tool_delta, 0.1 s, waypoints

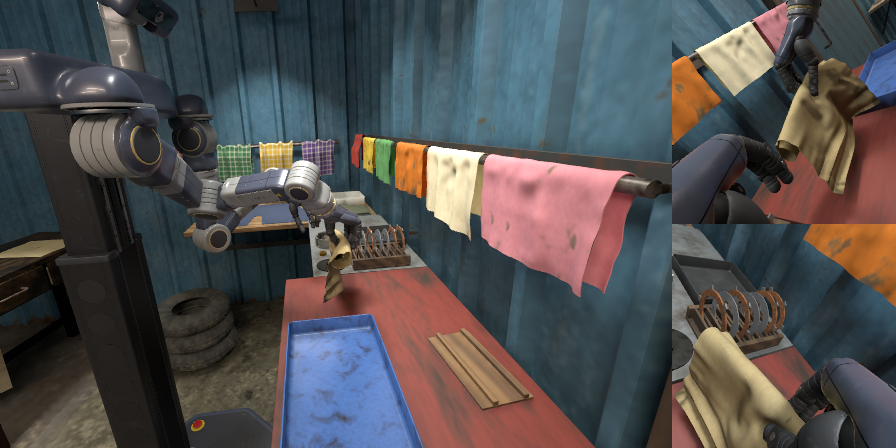R -3 300 797, -3 98 17, 78 -9 62, 0, tips 23 46 121, 15 61 125, 4 52 123, -13 52 122, -27 54 109. L -107 313 1019, 31 91 -29, -66 42 62, 52, tips 15 -13 124, 24 -80 125, 7 -81 125, -10 -40 66, -21 -39 60. Base. Camera 1290, -1 29 96, 100 5 0

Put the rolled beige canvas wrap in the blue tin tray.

R500501499499500501500t498528483i505476490m501494497r500501500l500501500 L500499501500500500501t500499500i500500500m500500500r500500500l500500500 B500500500
